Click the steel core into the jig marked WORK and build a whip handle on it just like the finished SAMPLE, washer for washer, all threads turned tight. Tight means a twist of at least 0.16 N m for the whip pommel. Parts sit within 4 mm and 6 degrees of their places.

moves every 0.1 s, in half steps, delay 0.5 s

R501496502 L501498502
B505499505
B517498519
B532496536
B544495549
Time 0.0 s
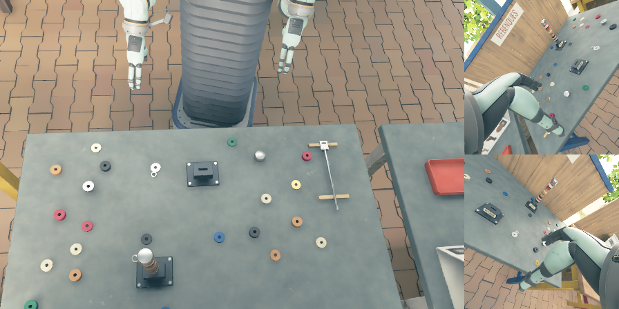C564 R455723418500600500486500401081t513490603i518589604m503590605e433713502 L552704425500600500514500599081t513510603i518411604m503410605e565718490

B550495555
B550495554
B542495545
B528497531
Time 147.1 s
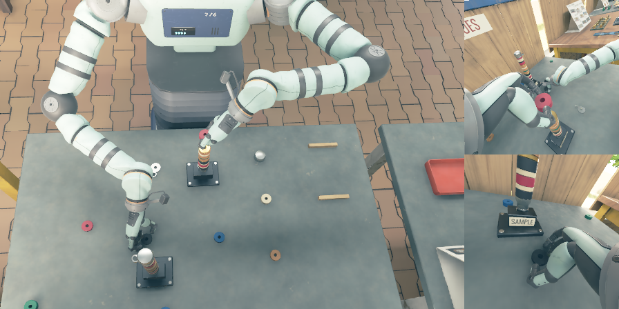C564 R463784315539588474444500417026t513513590i513566592m505537562e403730393 L500720368457588519541500591017t514481591i514442592m505462553e600681405

hold
R501496502 Lt499495498
hold
R501496502
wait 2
R499502503 L499514503
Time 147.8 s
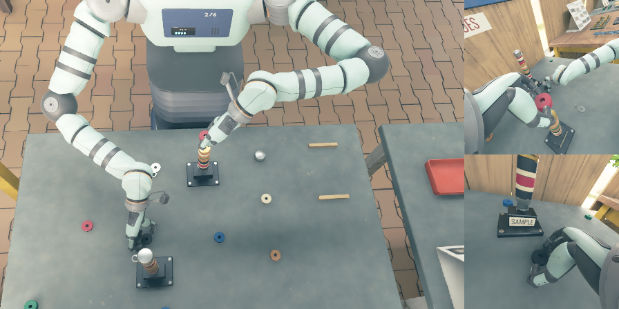C564 R463784315539588474444500417026t513513590i513566592m505537562e403730393 L500721368457588519541500591017t514481591i514442592m505462553e600682404

R499508503t500502500i500497500 L501530502
Rt501504500i501495500 L501540502
L499542503
R501502502t500503500i500495500 L499536503
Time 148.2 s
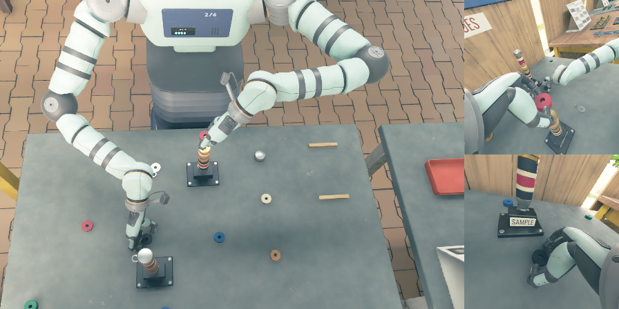C564 R463784315539588474444500417026t513513590i513566592m505537562e403730393 L500721368457588519541500591017t514481591i514442592m505462553e600682404

Rt500502500i500495500 L501526502t500496498i501506498
L501518502t500499499i500502499
Rt500502500 L501512502t500501500i500499500
Ri500497499 L498504501t500502500i500499500
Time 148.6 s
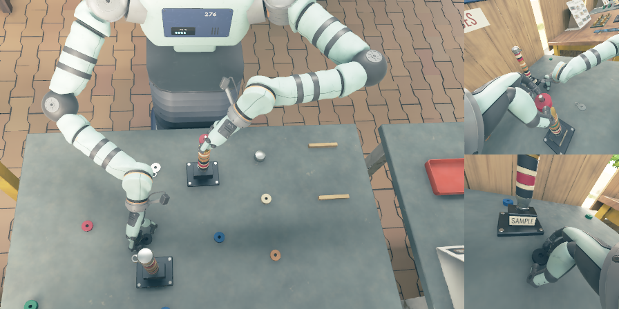C564 R463785315539588473444500417023t514515590i514563591m505537562e403730393 L500728368457588519541500591017t514481591i514442592m505462553e600687404

Rt500509498i502490496m500500498 L502498499t500503500i500498500
Rt501516495i503484493m500500497 L522492491t500503500i500498500
Ri503485493 L545490482t499506500i499493499m500500501
Rt501516495i503485494m500500497 L567502478t498506500i499493499m500501505
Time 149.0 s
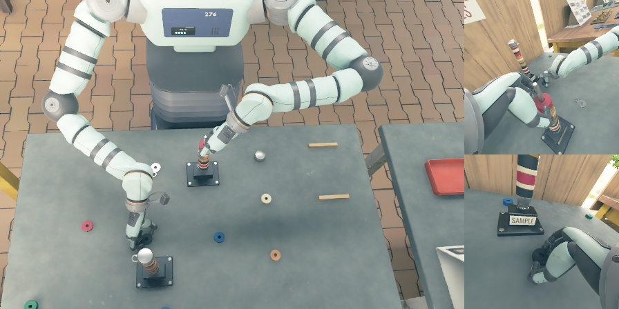C564 R463785315539588474444500417019t514517590i514559591m505537562e403730393 L501734368457588519541500591017t514481591i514441592m505462553e600691404

Rt500515495i502486494m500500497 L583522474t498504500m500502506
Rt500513496i501488495 L585546478t500501500m500501506
R498498501t500511497i500489496m500500497 L581566484m500500505
R498480501t500509497i501490497 L580574485
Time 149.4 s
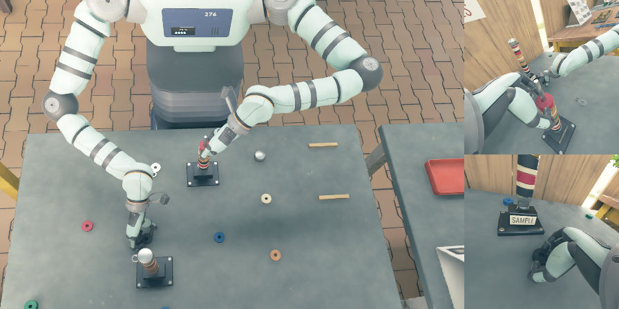C564 R463785315539588474444500417016t515518590i515557591m505537560e403730393 L504734367457588519541500591021t514484591i514439592m505462553e603690407

R499456503t500508497i502491497m500500498 L580574485
R505438511498494501500t500504498i501495499m500500498 L579572488m500500501
R510430520500486500500t500502498i501497499m500501498e477466494 L577570489
R519426533500476500500i500497499m500501499e470458495 L574568488
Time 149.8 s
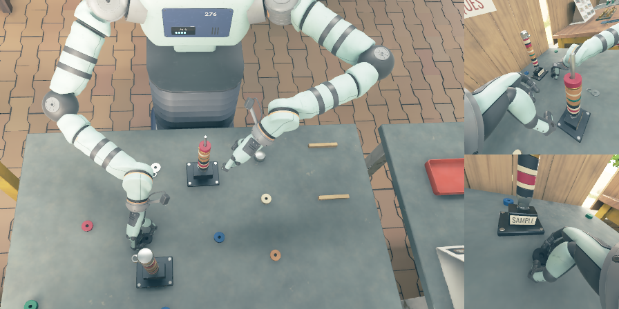C564 R463785315539588474444500417015t514519591i514557591m505537557e403730393 L521741362457588519541500591028t512489591i513433591m505464559e611693417

R526426543500466500500m500500501 L571566489
R530428547500462500500 L556552492
R531426549502462499500i501495498 L539534494
R531426549502462499500t500503498 L521516496
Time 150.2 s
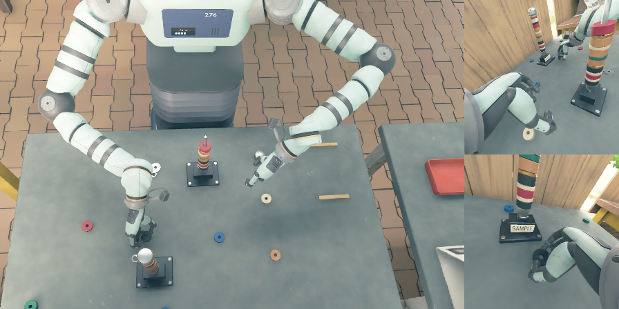C564 R464775316540588475446500416015t514519591i515557592m505537554e399726392 L539758358457588519541500591028t513489591i513432591m505463562e616699424

R532428551502460499500m500501499 L505504502
R532426551502460499500
R531426549502462499500
R531426549502462499500m500500499
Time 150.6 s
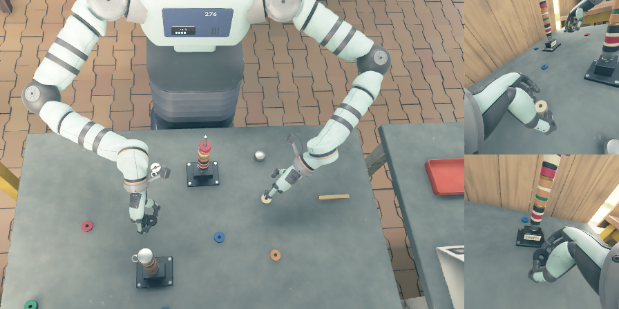C564 R470760325544588484468499405016t514519591i514557592m505537555e392717392 L553771356457588519541500591028t513489591i513432591m505464562e616707428

R532426551500462500500 L498496501
R534426550502460499500
R534426550502460499500
R535430552502462499500
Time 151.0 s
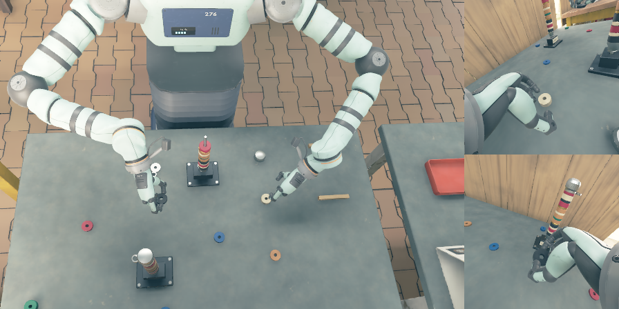C564 R477744337547588498496500400016t514519591i515557591m505538554e389707391 L555773356457588519541500591028t513489591i513432591m505464562e616708428

R537440553502462499500
R541456551502464499500
R541474547502468499500
R532488538499476498500
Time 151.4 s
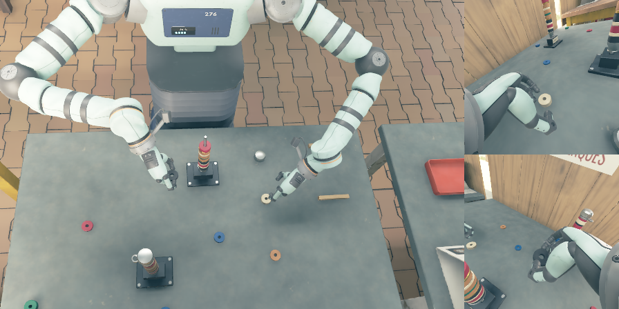C564 R484729348545589511525500403016t515519591i515557591m505538553e388698390 L555773355457588519541500591028t513489591i513432591m505464562e616708428

R523496529499484498500i500496499
R512498516502492499500t500501499i500497500m500500501
Rm500499502
Rm500499503
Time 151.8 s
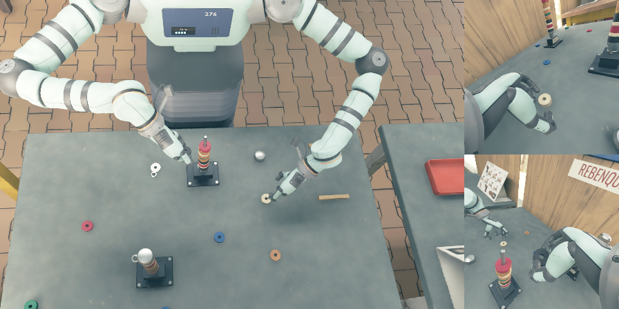C564 R492718359540589523550500413016t515519591i515557591m505538553e392694386 L555773355457588519541500591028t513489591i513432591m505464562e616708428

hold
R499498503 L497498499t500498500i500502500
R506498508502500504500 L488508488t500497500
R514498515505500506500 L479520475t500499500
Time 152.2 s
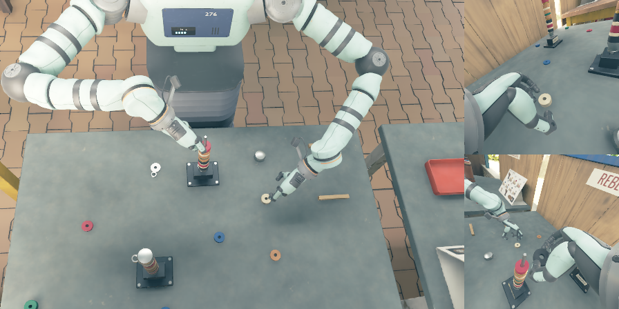C564 R497718364538588527558500419016t515519591i514558592m505538553e395694385 L555773355457588519541500591028t513489591i513432591m505464562e616708428

R518496518508500507500 L479526472
R520498517508500507500 L485526478
R516500514505500506500 L490522489
R511500513504500503500 L495518498
